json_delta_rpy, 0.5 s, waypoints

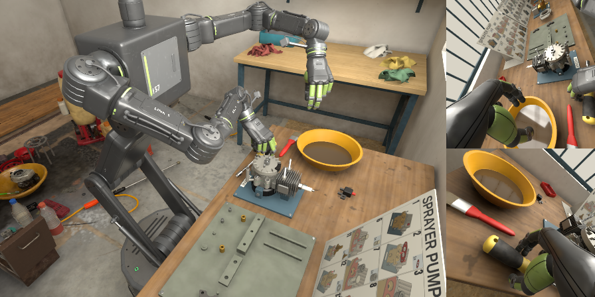R 367 165 839, 1 3 -100, 97 -23 1, 41, tips 15 19 124, 24 75 125, 6 75 125, -10 40 66, -21 39 60. L 491 251 1030, 1 -1 -100, -46 89 -1, 46, tips 15 -16 124, 24 -77 125, 7 -78 125, -10 -40 66, -21 -39 59. Base. Camera 627 -635 1476, -37 71 -60, 89 45 -2

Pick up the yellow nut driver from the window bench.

{"right": {"position": {"x": 0.5, "y": -0.3, "z": -3.1}, "thumb": {"thumb_x": -0.1, "thumb_y": -0.2, "thumb_z": 0.0}, "index": {"index_x": 0.0, "index_y": 0.2, "index_z": 0.0}, "middle": {"middle_x": 0.0, "middle_y": 0.2, "middle_z": 0.0}, "ring": {"ring_x": -0.1, "ring_y": 0.2, "ring_z": -0.8}, "little": {"little_x": 0.2, "little_y": 0.0, "little_z": 0.1}}, "left": {"position": {"x": -0.1, "y": 0.1, "z": -0.1}, "thumb": {"thumb_x": 0.0, "thumb_y": -0.2, "thumb_z": 0.0}, "index": {"index_x": 0.0, "index_y": -0.5, "index_z": -0.3}, "middle": {"middle_x": -0.1, "middle_y": -0.6, "middle_z": -0.1}, "ring": {"ring_x": 0.0, "ring_y": 0.1, "ring_z": 0.0}, "little": {"little_x": 0.6, "little_y": 0.0, "little_z": -0.5}}}
